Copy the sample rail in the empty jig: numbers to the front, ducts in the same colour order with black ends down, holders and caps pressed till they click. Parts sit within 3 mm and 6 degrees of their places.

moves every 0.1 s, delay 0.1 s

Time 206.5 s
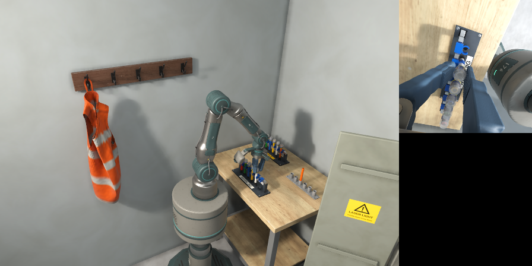C529 R585774614499600499411498454023e522643591

R498500499500500501510
R498499499
hold
hold
hold
hold
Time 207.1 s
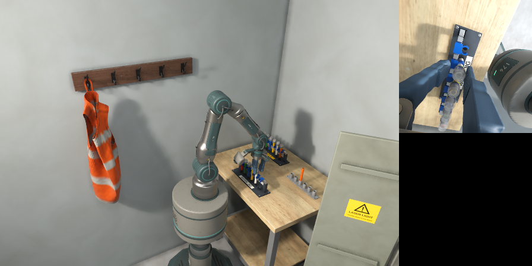C529 R585775613498600499411498454033e523643591

R498499499
R497497499
R497487499
R500474499500500500494
R510458500
R523450501
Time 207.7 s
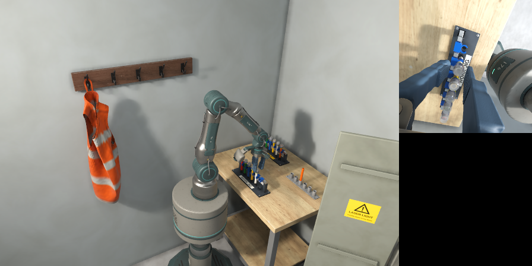C529 R585768613498600499411498454033e519642590

R542458502
R558474502
R567491503500501499500
R569499503
R568505503
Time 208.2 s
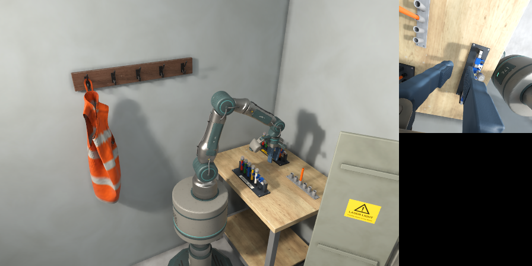C529 R610754615498600499411498455027e528644592

R569507503
R569510503
R568512503501500498500
R564516502
R557519502
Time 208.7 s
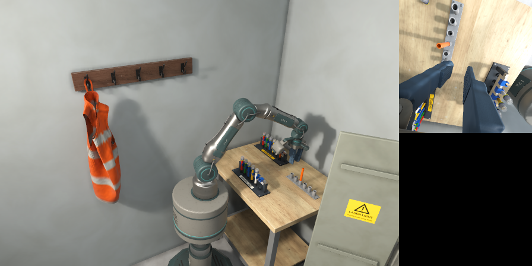C529 R645758617498600500411498455027e557656597

R541521502500500498500
R523520501
R508513501
R502505500
R500501500
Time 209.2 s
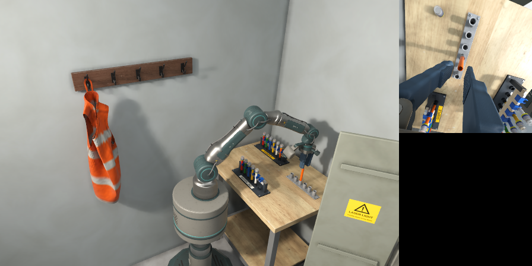C529 R660767618499600500411499455027e573668599

hold
hold
hold
R500505501
R502511501500500499500
R502517501
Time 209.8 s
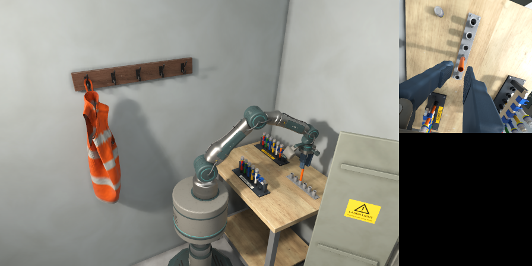C529 R660768618500600500411500455027e573669600

R500517500
R499515500
R498510500
R499504500
hold
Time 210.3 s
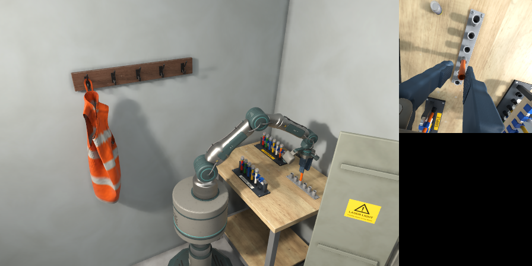C529 R661776618500600500411500455027e576671600

R499499500
R499499500500500500482
hold
hold
hold
hold
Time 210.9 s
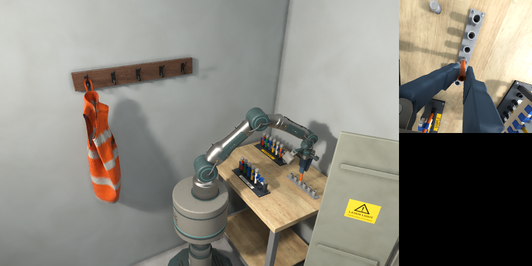C529 R661777618500600500411500455013e576672600

hold
R499498500500500500496
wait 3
R499489500
R498477500
R495459499
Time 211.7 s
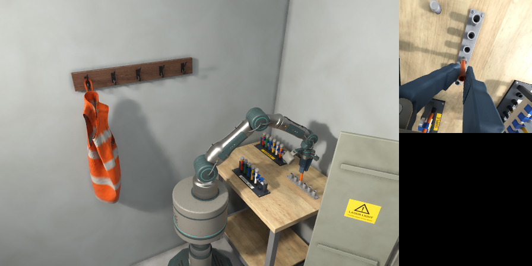C529 R661776618500600500411500455013e576671600

R489449498
R476447496
R461454494
R449465492
R443473491
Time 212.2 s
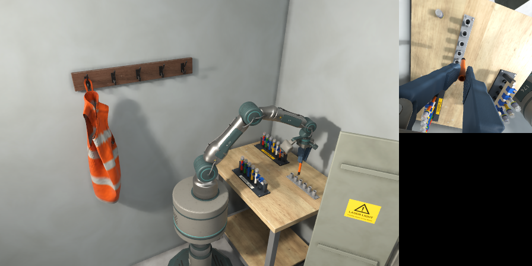C529 R653753617501600500411501455013e563660598

R440482490
R438486489
R437490489
R437492489
R437496490
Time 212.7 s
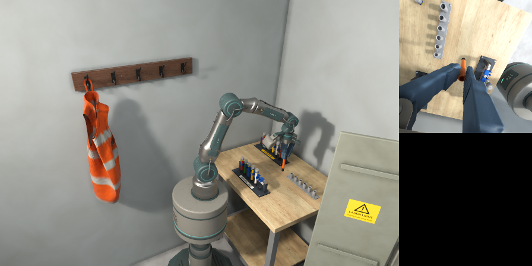C529 R623744611501600500411501455013e535646592

R438500490
R443509490
R451517491
R469521495
R485520498
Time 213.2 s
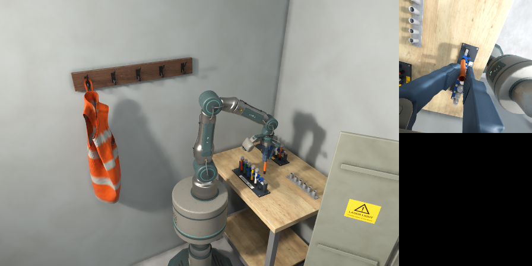C529 R594747606501600500411501455013e510642586

R496514500
hold
R498500499
R498499499
hold
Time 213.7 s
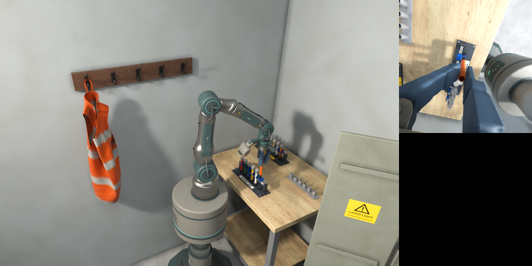C529 R591753605500600500411500455013e510642586

hold
hold
hold
R500502500
R501506501
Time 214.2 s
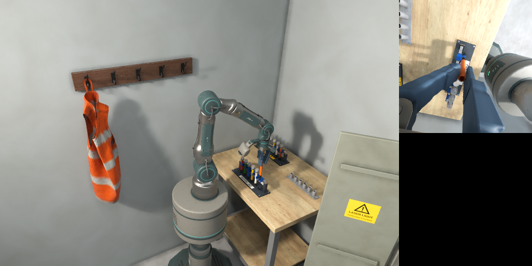C529 R590753605500600500411500455013e510642586

R501509501
R500510500
R499513499
R499518499
R499524500
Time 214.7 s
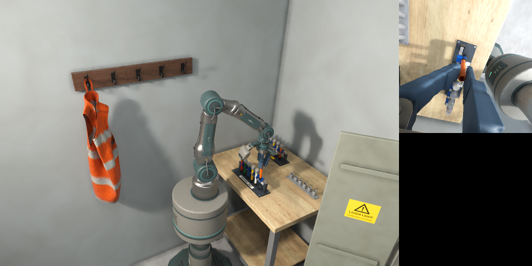C529 R591759605500600500411500455013e514642587

R499527500
R499527500
R499524500
R499519500
R499513500
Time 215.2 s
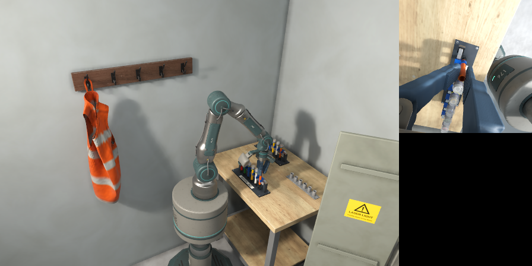C529 R591772605500600500411500455013e523643589

R498509500
R499506500
hold
hold
R499500499
hold
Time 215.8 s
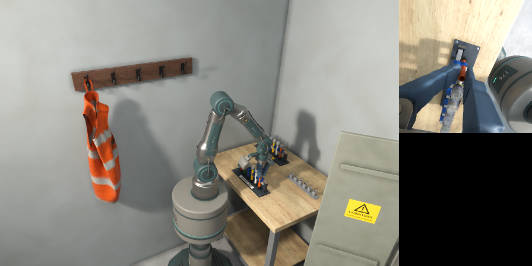C529 R591776605500600500411500455013e526644590

R499500500499500500500
R499500500
hold
hold
R499500499500500500510
hold
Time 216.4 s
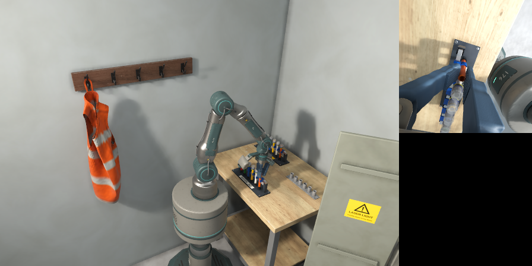C529 R591776605500600499411500455013e526644590

hold
hold
hold
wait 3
R498499499
R497497499
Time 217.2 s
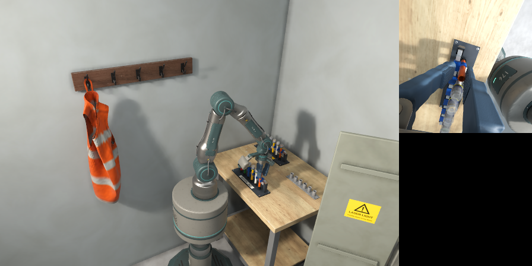C529 R591776605500600499411499455023e527644590

R497488499
R499476499500500500515
R509460499
R521453499500501500500
R541463500
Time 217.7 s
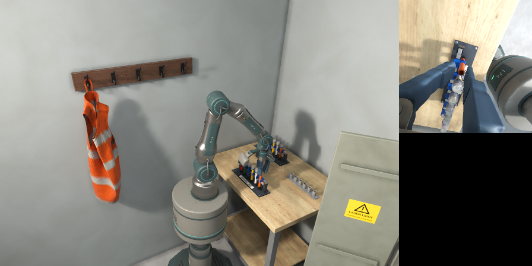C529 R592768605500600499411499455023e521643589

R556482499500502500500
R566500499501503499500
R566509498501503499500
R564514498500503498500
R564516499500503498500
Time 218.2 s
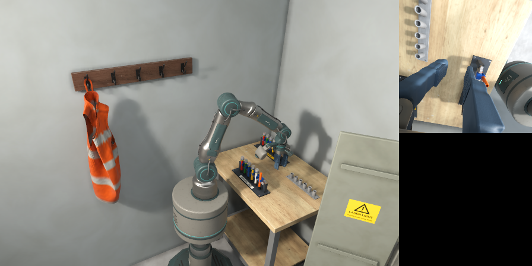C529 R619759605500600500409500458038e538647591

R564518499500503498500
R565518499501503498500
R564518499501504498500
R564518499500504498500
R564519499500503498500
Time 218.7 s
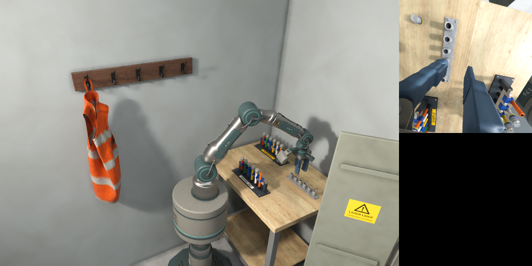C529 R652768605501600501407501463038e566662593

R564520499500503498500
R563523499501503498500
R560526499501503498500
R554532499
R545535500500502497500
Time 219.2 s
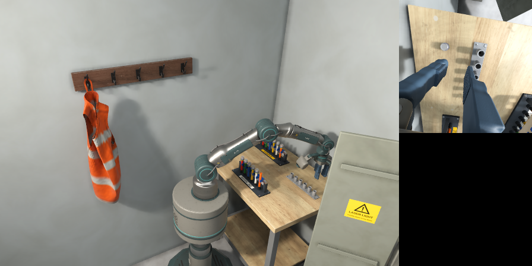C529 R684779605501600501405502468038e591689594

R528534501
R513527501
R503515500
R500506500
hold
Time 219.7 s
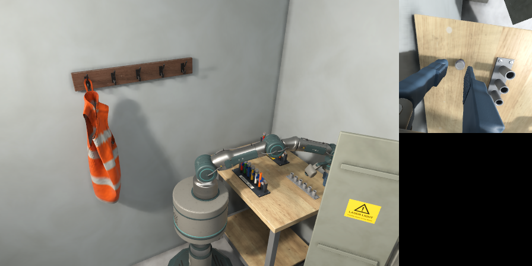C529 R698793605503600501405504470038e602711595

hold
hold
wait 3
R497499501
hold
hold
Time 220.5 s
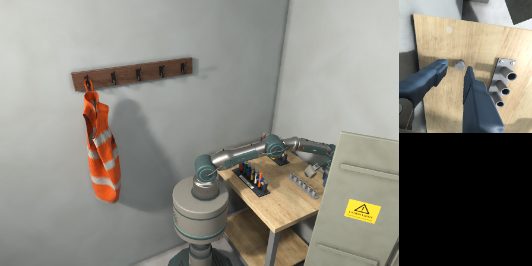C529 R698794605504600501405504470038e602711595

hold
R499505500
R499511499500500501500
R499517499
R499517499
R498514500
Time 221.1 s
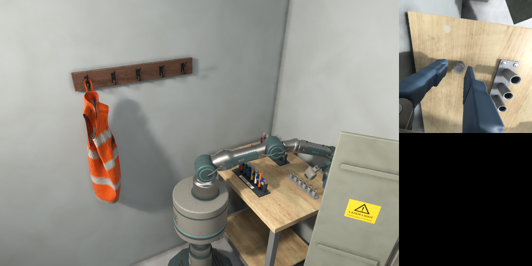C529 R698798605503600501405503470038e603714595

R498509500
R498504500
hold
hold
R498498501500500500462
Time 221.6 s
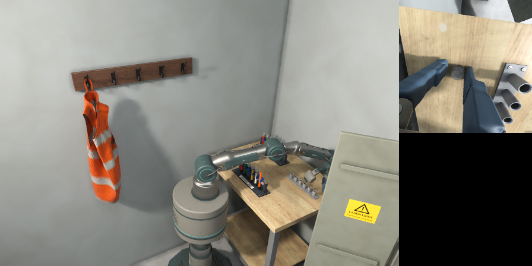C529 R698803604503600501405503470038e603717595

hold
hold
hold
hold
hold
hold
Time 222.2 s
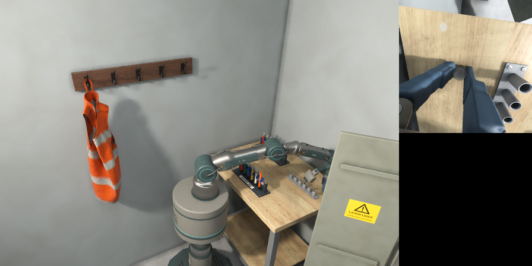C529 R698803605503600501405503470023e603717595

hold
R494488500
R488478500
R473469501500499499500
R457469501500498500500
R444469502500498500500
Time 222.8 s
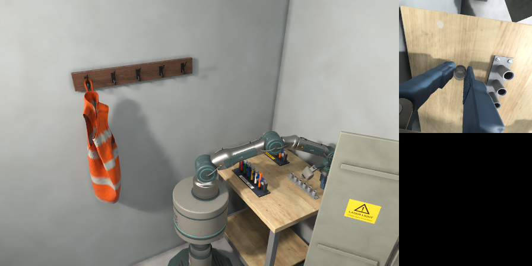C529 R691795604504600501405504469023e600705595

R438472502500497501500
R435475502500497501500
R434476501499497502500
R433477501499497502500
R433477502500496502500
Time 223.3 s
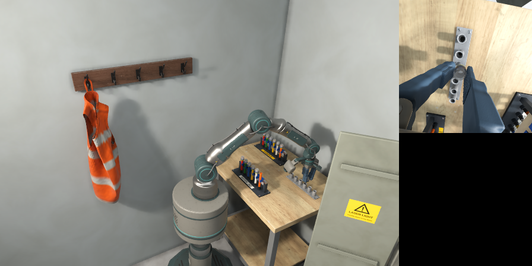C529 R660782605504600501407504465023e578672594

R433477502500496501500
R434477501500497501500
R434477501500497501500
R434477501500497502500
R433478502500497502500
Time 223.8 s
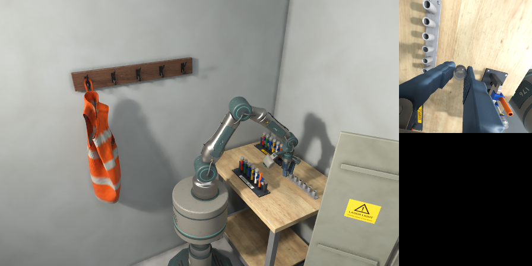C529 R627771605505600502409505459023e551652592

R433479502500497502500
R435483502500497501500
R437487501500497501500
R451497501
R469507501
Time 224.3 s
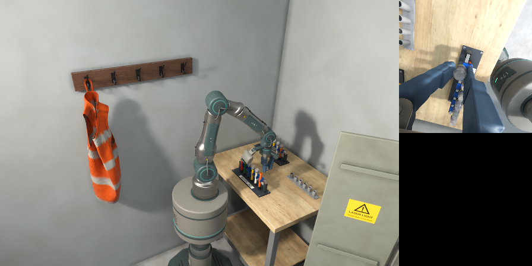C529 R595763605504600502411505455023e520643588

R487511500
R496507500
hold
hold
hold
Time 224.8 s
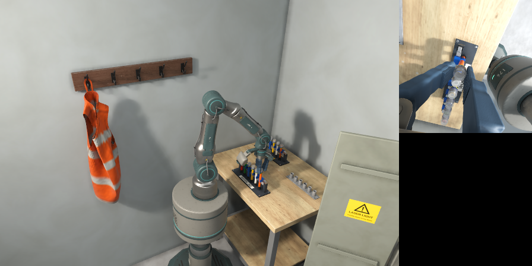C529 R589767605503600502411504455023e516642587

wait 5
R500499499
hold
hold
hold
R500501501499500502500
R500503502498500503500
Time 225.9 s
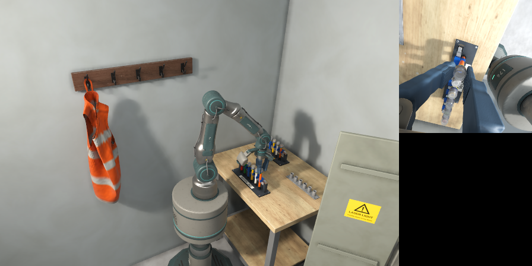C529 R590767605503600502411504455023e516642587

R501507502498500503500
R500510500
R499513499
R498515499
R499514500
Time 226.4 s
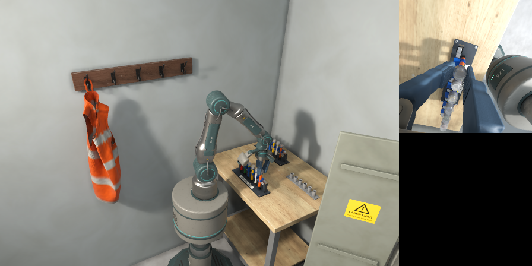C529 R590771605500600500411499455023e522643589

R499511500
R499508500
R498510500
R498511500
hold
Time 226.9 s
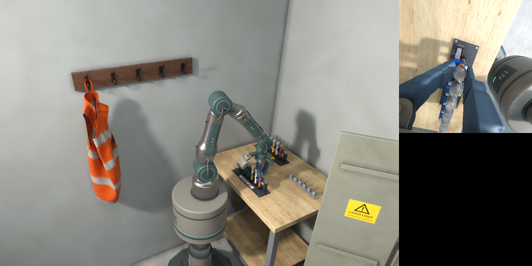C529 R590774605500600500411500455023e525643590

R499506500
R499500500
R499495500
R499491500
R499491500
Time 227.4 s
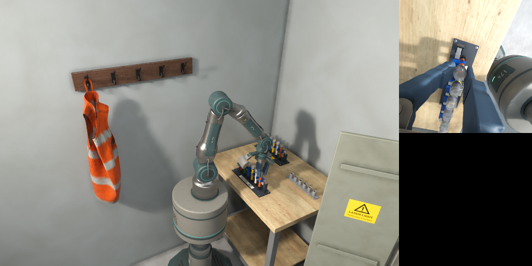C529 R590774605499600500411499455023e524643590

hold
hold
hold
R499509500
R499516500
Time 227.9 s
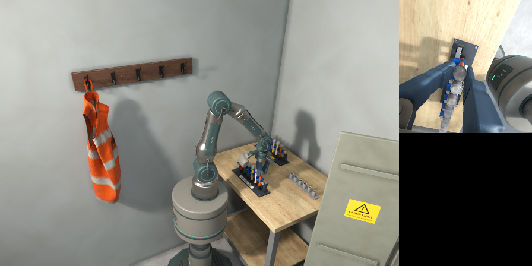C529 R590772605500600500411499455023e523643589

R499510500
R499500500500500500510
R499499500
hold
hold
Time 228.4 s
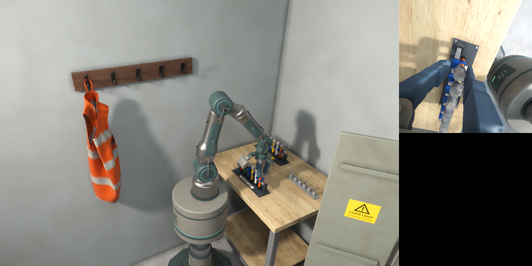C529 R590775605499600500411499455033e525644590

hold
hold
hold
hold
hold
R498499499
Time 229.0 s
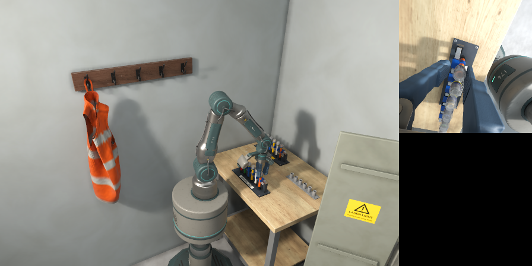C529 R590775605499600500411499455033e525643590

R497497498
R497490498
R499480498500500500540
R503466494500500500540
R509456487500500500540
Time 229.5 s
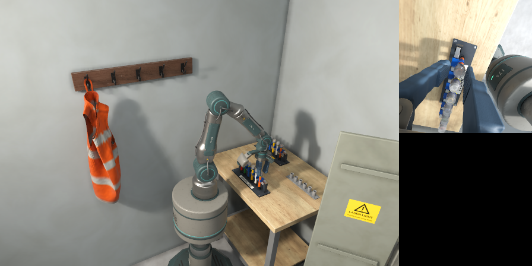C529 R590770604499600500411499455033e521643589

R517458474500500500540
R525466464500500500521
R530475460
R528481461
R521487469
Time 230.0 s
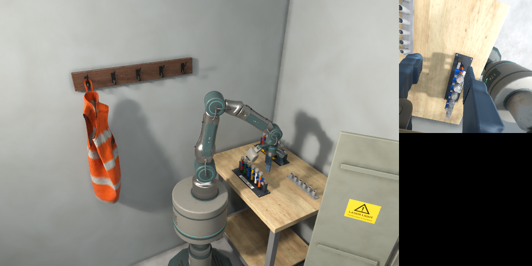C529 R601752590499600501411500454081e517642586

R514491478
R507495488
R503498495
hold
hold
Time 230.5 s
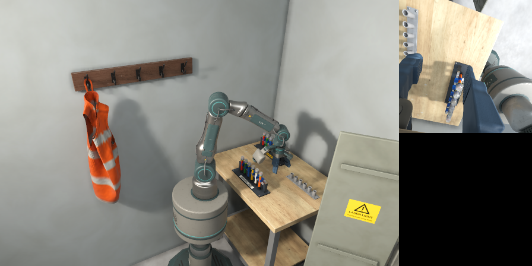C529 R607749582499600500411499454081e522643585

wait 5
R499498500
hold
hold
hold
hold
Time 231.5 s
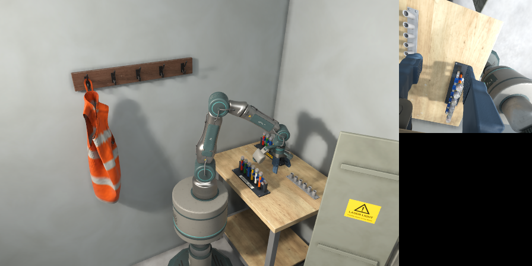C529 R607749582499600500411499455081e522643585

hold
hold
hold
hold
hold
